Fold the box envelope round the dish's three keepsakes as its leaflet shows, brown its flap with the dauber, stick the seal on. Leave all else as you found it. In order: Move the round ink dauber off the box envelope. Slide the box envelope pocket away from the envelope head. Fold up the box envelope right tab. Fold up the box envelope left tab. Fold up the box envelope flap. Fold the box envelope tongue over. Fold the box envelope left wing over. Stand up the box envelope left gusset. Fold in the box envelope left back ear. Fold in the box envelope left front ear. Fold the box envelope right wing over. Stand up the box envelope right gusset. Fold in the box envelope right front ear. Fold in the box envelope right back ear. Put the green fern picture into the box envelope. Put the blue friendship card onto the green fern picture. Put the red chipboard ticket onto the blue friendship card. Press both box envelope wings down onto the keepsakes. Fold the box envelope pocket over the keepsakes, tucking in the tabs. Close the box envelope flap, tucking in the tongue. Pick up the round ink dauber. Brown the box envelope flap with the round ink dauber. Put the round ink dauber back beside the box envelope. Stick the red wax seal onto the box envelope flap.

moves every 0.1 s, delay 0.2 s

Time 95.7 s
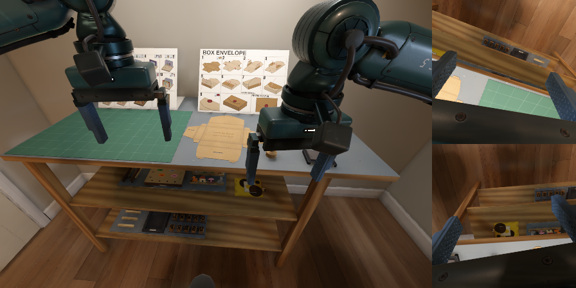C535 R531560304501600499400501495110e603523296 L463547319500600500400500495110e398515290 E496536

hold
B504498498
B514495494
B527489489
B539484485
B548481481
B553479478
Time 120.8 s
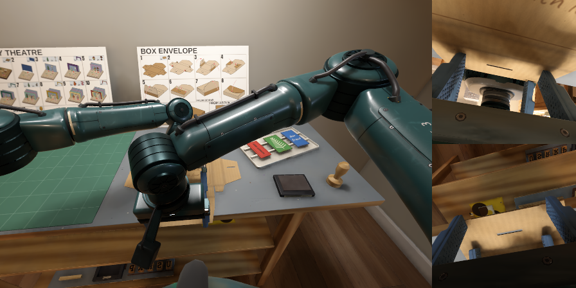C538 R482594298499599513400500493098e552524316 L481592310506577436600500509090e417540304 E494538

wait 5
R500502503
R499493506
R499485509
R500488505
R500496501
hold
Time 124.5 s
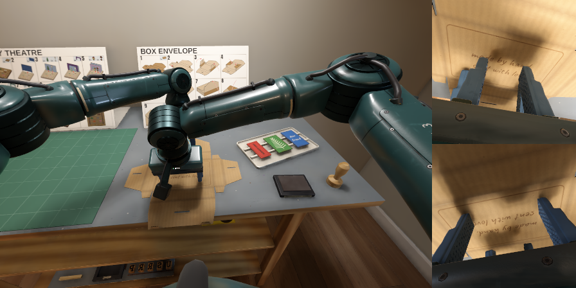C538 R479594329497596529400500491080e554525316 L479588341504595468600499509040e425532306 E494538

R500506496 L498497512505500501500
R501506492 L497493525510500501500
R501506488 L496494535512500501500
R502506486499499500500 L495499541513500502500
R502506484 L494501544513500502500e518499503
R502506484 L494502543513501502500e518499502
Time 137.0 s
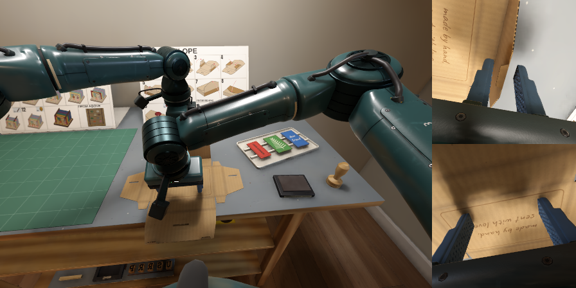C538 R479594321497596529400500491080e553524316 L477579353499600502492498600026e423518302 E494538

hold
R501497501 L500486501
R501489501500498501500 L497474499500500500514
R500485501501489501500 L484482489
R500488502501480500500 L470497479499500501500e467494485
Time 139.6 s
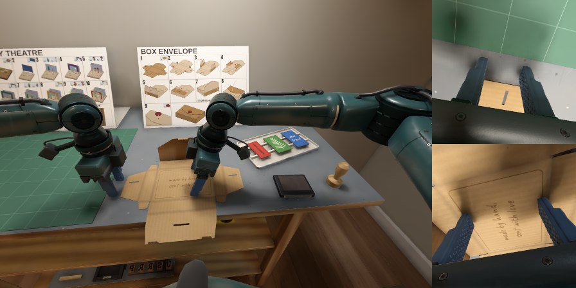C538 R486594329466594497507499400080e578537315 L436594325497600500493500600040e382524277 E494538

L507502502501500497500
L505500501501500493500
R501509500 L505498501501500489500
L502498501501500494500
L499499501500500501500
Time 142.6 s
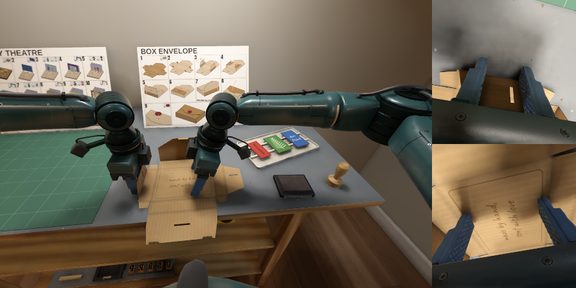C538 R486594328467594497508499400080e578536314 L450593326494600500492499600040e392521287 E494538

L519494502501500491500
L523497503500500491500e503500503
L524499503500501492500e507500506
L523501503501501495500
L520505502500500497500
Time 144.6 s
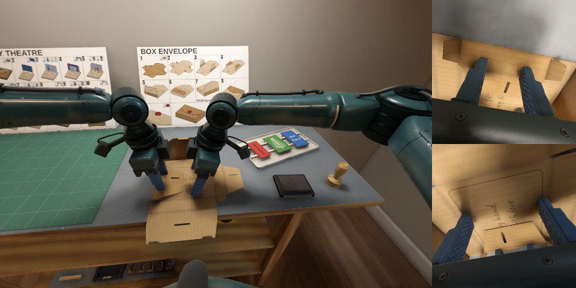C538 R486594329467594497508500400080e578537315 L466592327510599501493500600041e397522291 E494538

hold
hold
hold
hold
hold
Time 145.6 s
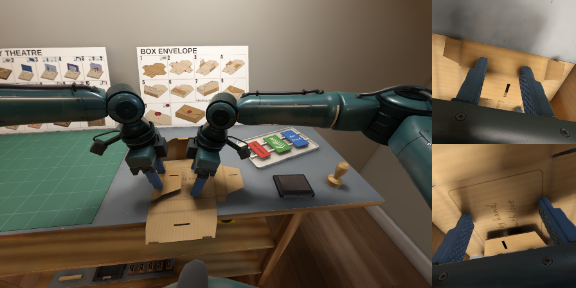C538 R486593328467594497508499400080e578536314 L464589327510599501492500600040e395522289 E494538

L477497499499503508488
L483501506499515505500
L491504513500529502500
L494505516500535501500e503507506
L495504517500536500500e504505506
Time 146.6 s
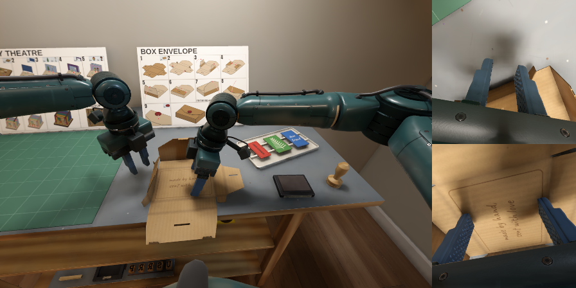C538 R486594328467594497508499400080e578537314 L449587336500600500564500577028e393523288 E494538

L495507514500535500500e504506505
L497510509500531500500
L499512505500525500500
L499509503501514500500
hold
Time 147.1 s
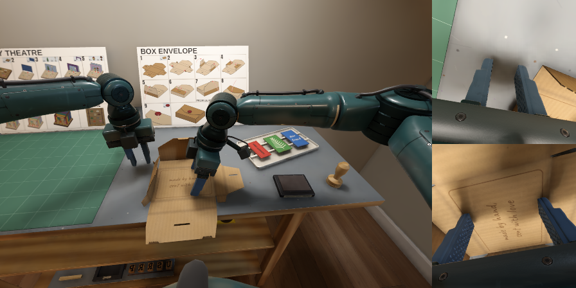C538 R486593328467594497508499400080e578536314 L447591344500600500598500521028e395527291 E494538

L500500500500500500500
hold
L502501501
L512501501
L521501501
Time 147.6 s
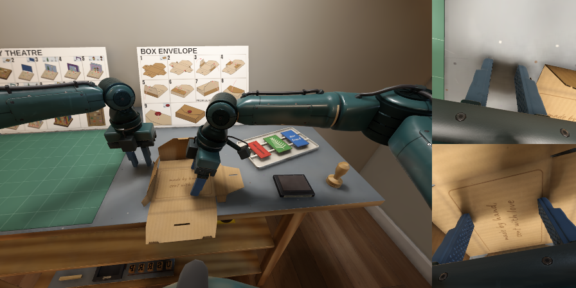C538 R486593328467594497508499400080e578536314 L447593344500600501600500508028e395528291 E494538

L520501501
L516501501
L513501501
L510501499
L507500495
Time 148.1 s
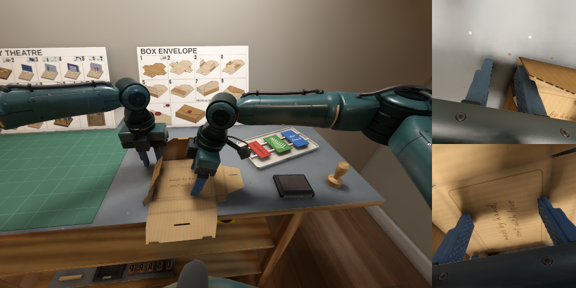C538 R486593328467594497508499400080e578536314 L456593344500600500600500508028e400528295 E494538

L504500492
L502500491e497495497
L501501491
hold
hold
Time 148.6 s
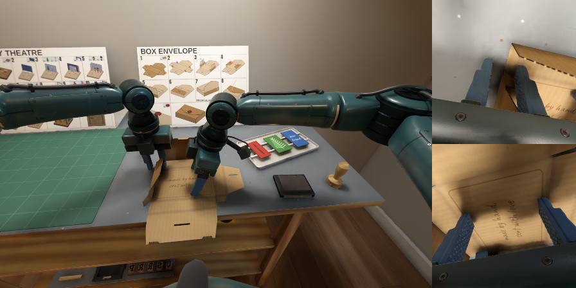C538 R486594328467594497508499400080e578537314 L459593341500600501600500508028e401528295 E494538

L500501500
L500501500500500500472
hold
hold
hold
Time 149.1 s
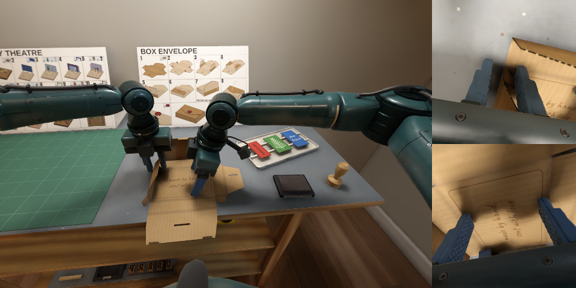C538 R486594328467594497508499400080e578537314 L459593339500600501600500508028e400527294 E494538

hold
hold
hold
hold
hold
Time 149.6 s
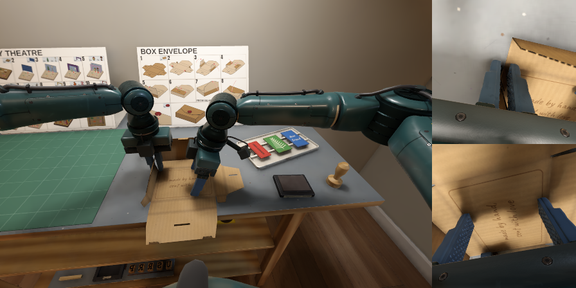C538 R486594328467594497508499400080e578537314 L459593340500600501600500509006e400527294 E494538

hold
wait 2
L499502500499501501540
L499502500499501501540
L499501500500500500540
L500500501500500500534
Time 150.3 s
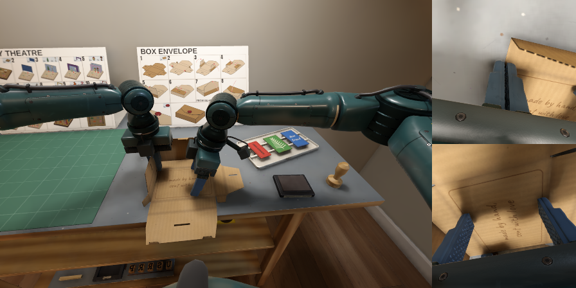C538 R486594328467594497508499400080e578537314 L459593340500600501600500508003e400527295 E494538

hold
hold
hold
hold
L500493500500500499504
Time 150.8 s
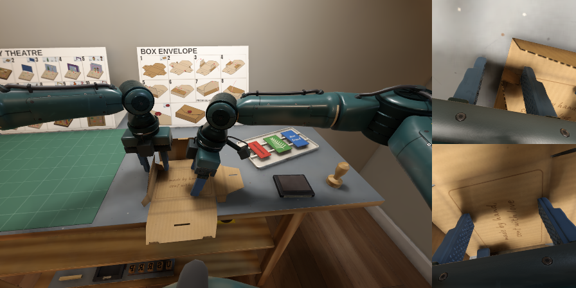C538 R486594328467594497508499400080e578537314 L459593340500600500600500508046e400527295 E494538

L501480499
L503477488500500500500
L506487468
L507496454e486490486
L506500448
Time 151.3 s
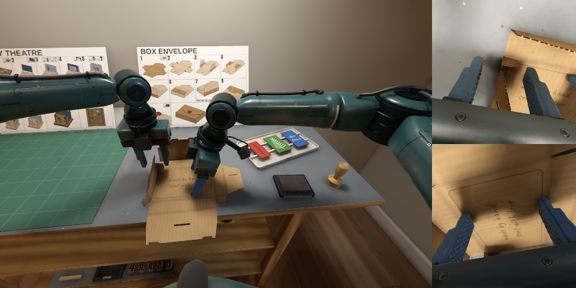C538 R486594328467594497508499400080e578537314 L459586337500600501600500508050e399524293 E494538

L505501450
L503501457
L490501468499500500478
L470501482e474502473
L465505493
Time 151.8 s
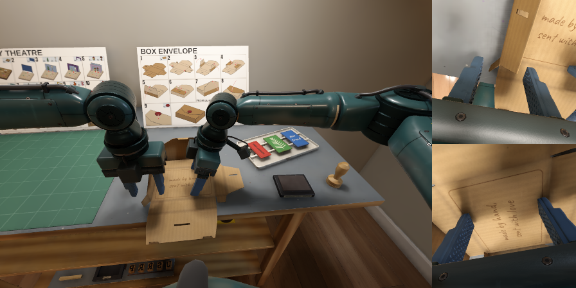C538 R486593328467594497508499400080e578537314 L462585311500600501600500508050e392521286 E494538

L477512498
L490517500
L499519502
L508515504
L518507505
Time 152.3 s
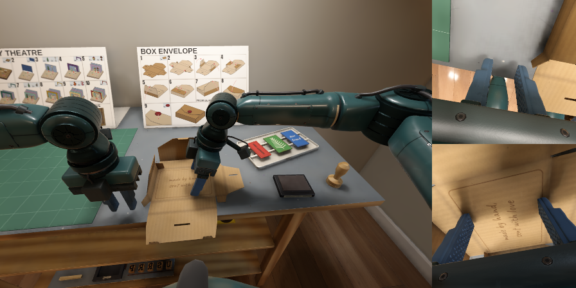C538 R486593328467594497508499400080e578537314 L450589306500600500600500508028e381525276 E494538

L522502505
L518500503
L513500503
L511500504
L508500507e507496506
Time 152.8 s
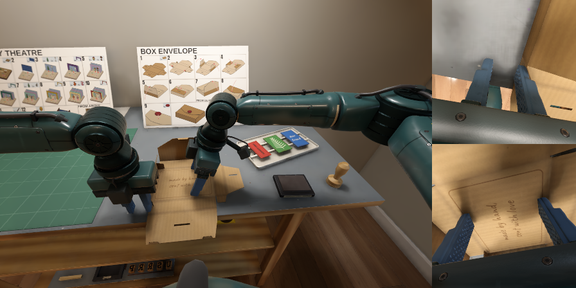C538 R486593328467594497508499400080e578537314 L457593307500600500600500508028e388526284 E494538

L503501509
L500501510
L500501511
L500500509
hold
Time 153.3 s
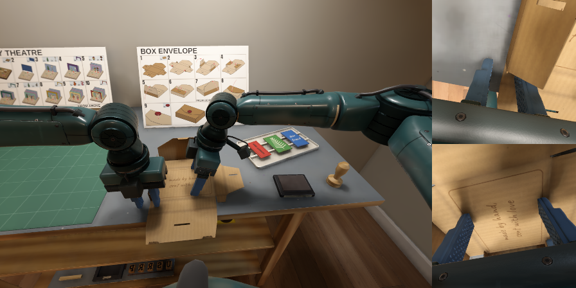C538 R486593328467594497508499400080e578536314 L461593311500600500600500508028e391525287 E494538

hold
L499501501500500500472
hold
hold
hold
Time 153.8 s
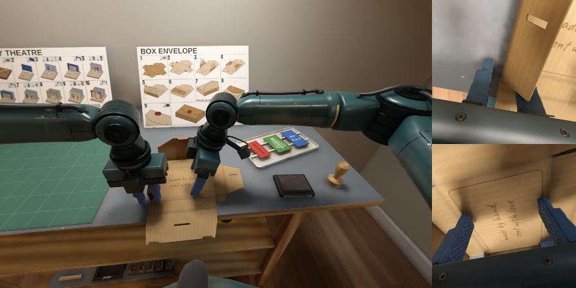C538 R486593328467594497508499400080e578536314 L461593313500600500600500508022e392525288 E494538

hold
hold
hold
hold
L500501500500500500540
L500501500500500500540
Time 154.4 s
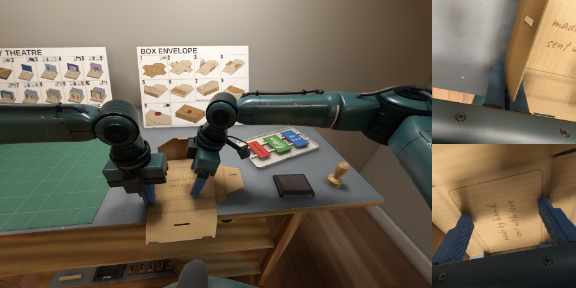C538 R486593328466594497508499400080e578536314 L461593313500600500600500508002e392525288 E494538

L500500500500499500540
L500500501500499500534
hold
hold
hold
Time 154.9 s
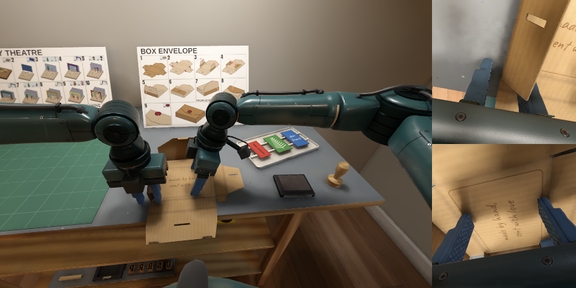C538 R486593328467594497508499400080e578536314 L461593313500600500600500508035e392525287 E494538

hold
hold
hold
hold
hold
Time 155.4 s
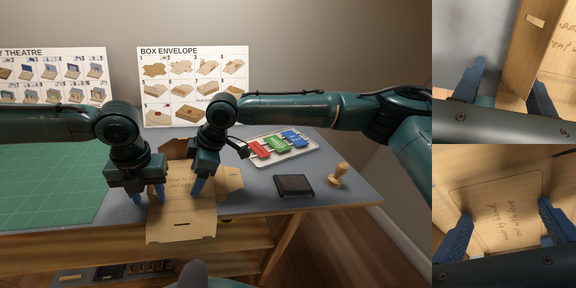C538 R486593328467594497508499400080e578536314 L461593313500600500600500508046e392525288 E494538

R500500500 L500481501500500500534
R501492500500500499460 L500463501500499500500
R504486500501500498500 L500461500499491499500e500481493
R508487501501500496500 L500468499498481498500e500482493
R515493502501501495500 L500475500498473498500e500487494
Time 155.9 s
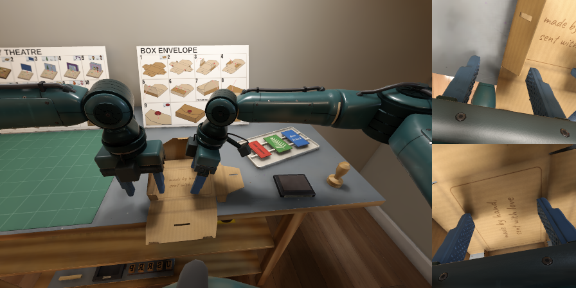C538 R487591328468595497508499400073e578536314 L461582313501600500599499511062e391522286 E494538

R523499503500501494500 L502482501497468497500e498491494
R526501503500500493500 L503486503497466496500e501492496
R526501503501499493500 L504489505497466497500e500493497
R526501502501500493500 L506492508497466497500e503494500
R527501503501500492500 L508496511497465496500e505495502
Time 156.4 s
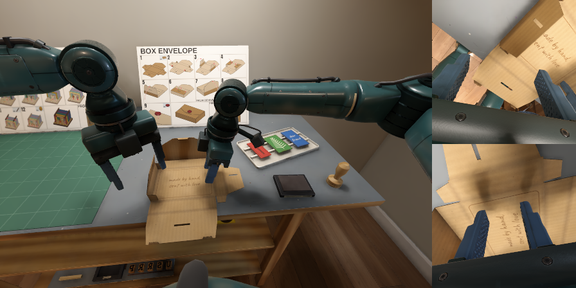C538 R497589329478598498508499400040e582532312 L462571314507600498578496562080e391515282 E494538

R527501503500500493500 L509498513498465497500e506495503
R526501503500500493500 L509500515498466497500e507495504
R527502503501500493500 L510502515498466496500e507496504
R526502503501500492500 L510505514497467496500e506497504
R526502503501500492500 L512517515498476495500
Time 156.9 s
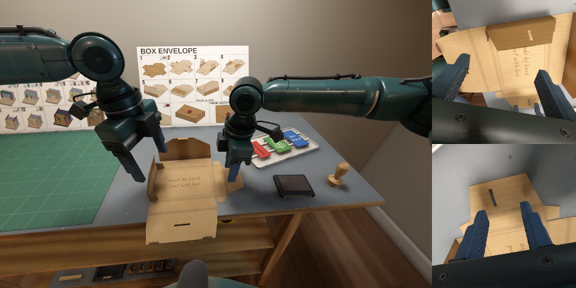C538 R512589331491600499508499400040e588529309 L467569320514599499523497597080e394512283 E494538

R525503503501500493500 L514530515499487494500
R518509502500500494500 L510542511500494494500
R509513501500500495500 L506547505501498495500e498522508
R503513500 L502543501501500497500e498519506
R501510500 L500533500e500514505
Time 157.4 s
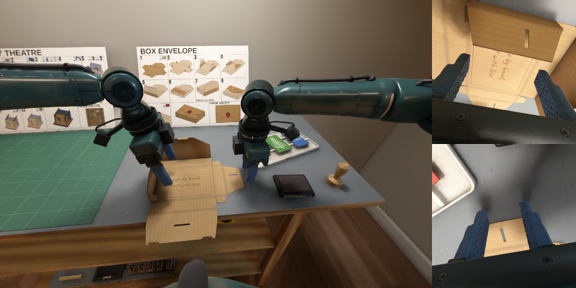C538 R524592332504600500508499400040e593529307 L473584327523597502491500600080e397517288 E494538

R500506500 L500518500
hold
hold
R496503500500500502500
R492502499500500503500
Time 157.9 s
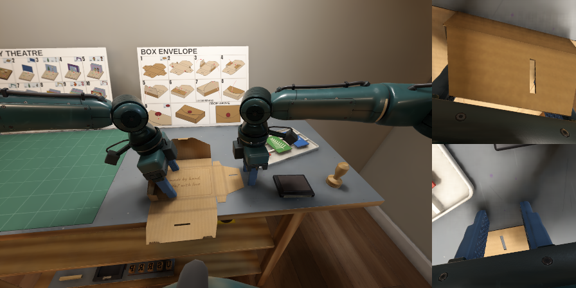C538 R525595332505600500508500400040e592530308 L473593328526597502491500600080e396522291 E494538

R490501499500499503500
R491501499500499503500
R494501500
R495500500499500502500
R494498500499500507500
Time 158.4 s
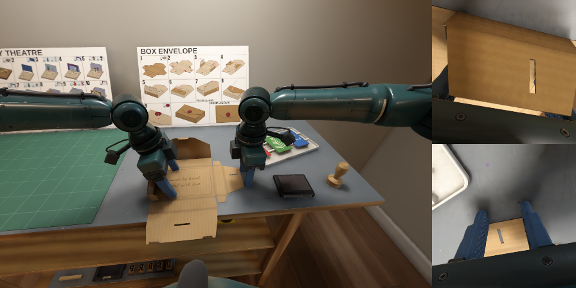C538 R522594331501600500509500400040e592531308 L473593328525597502491500600080e396522291 E494538

R495496500499500511500
R497497500500500507500 L500510500
R500500501500500499500e499495500
R500502501500500495500
R500503501501500494500
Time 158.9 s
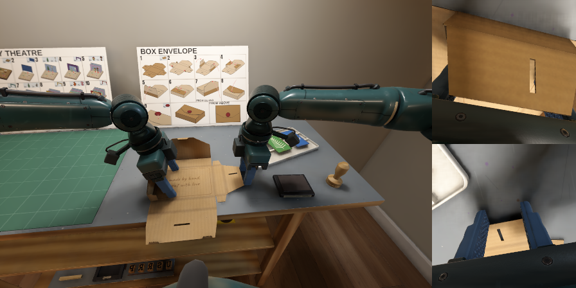C538 R521594331493600499508500400040e596532306 L473593328525597502491500600080e396522291 E494538

R497503500500500498500
R495501500499500503500
R494499500499500509500
R493497500499500513500
R493494500499499510500
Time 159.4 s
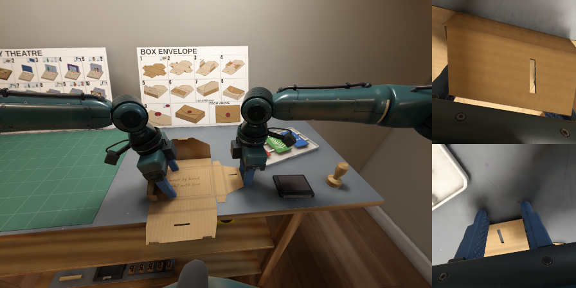C538 R521595331497600499508500400040e593531308 L473593328525597502491500600080e396522291 E494538

R493491500
R492489499
R489488499500500501500
R485488499500500497500
R482489499500500492500
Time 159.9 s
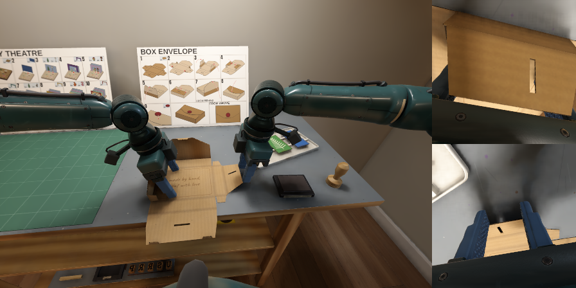C538 R520590331487599499508500400040e597532305 L473593328525597502491500600080e396522291 E494538

R479493498501500488500
R477498498501500488500e458485513
R484508499501500492500
R495516501
R503519502
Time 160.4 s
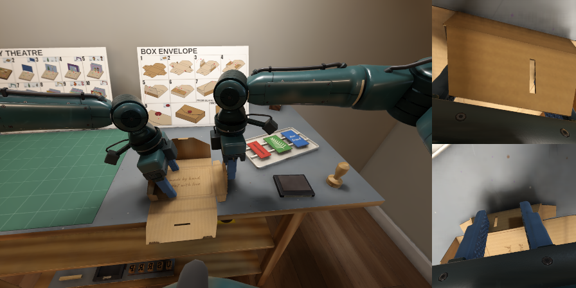C538 R509586330505600500508500400040e581525312 L473593328526597502491500600080e397522291 E494538

R505518501
R501512501
R496505501
R495499501
R495495500
